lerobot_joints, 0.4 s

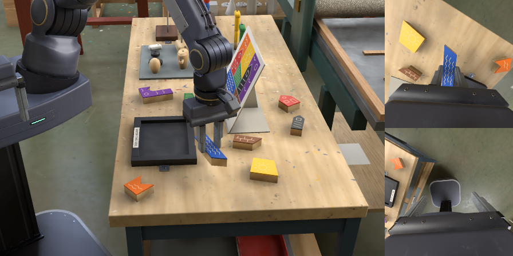R joints -27 20 1 112 -21 60 41, 367 -85 228, 0 0 -100, 0 -100 0, 110. L joints 9 40 -8 90 -20 45 -15, 503 331 79, 1 0 -100, -23 -97 0, 28. Torso joints 540. Base. Camera 1234 -276 743, -67 51 -55, 61 79 0
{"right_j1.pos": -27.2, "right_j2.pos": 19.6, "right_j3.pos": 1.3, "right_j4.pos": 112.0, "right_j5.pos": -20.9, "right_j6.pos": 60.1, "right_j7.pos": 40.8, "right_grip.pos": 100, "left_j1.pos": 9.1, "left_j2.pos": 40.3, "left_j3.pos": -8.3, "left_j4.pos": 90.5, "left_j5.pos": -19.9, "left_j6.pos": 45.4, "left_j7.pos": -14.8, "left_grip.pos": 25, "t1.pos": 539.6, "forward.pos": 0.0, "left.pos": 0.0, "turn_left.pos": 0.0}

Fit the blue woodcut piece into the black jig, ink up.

{"right_j1.pos": -27.2, "right_j2.pos": 19.6, "right_j3.pos": 1.3, "right_j4.pos": 112.0, "right_j5.pos": -20.9, "right_j6.pos": 60.1, "right_j7.pos": 40.8, "right_grip.pos": 100, "left_j1.pos": 0.5, "left_j2.pos": 36.9, "left_j3.pos": -18.5, "left_j4.pos": 98.4, "left_j5.pos": -12.6, "left_j6.pos": 41.5, "left_j7.pos": 18.7, "left_grip.pos": 18, "t1.pos": 539.6, "forward.pos": 0.1, "left.pos": 0.1, "turn_left.pos": 0.0}
